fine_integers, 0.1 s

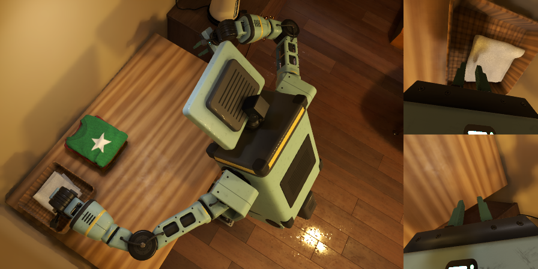R 542 -282 147, 49 20 -85, 87 -18 46, 30. L 580 589 67, 23 1 -97, 97 1 23, 23. Base. Camera 123 558 1412, 13 -36 -92, -83 -55 10
54245,-28156,14740,21498,18861,7792,3028,57997,58861,6714,20833,21163,2581,2265,0,0,0

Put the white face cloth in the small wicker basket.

54251,-28161,14734,21483,18854,7801,3028,57861,58788,8656,20832,21159,2563,2865,0,0,0
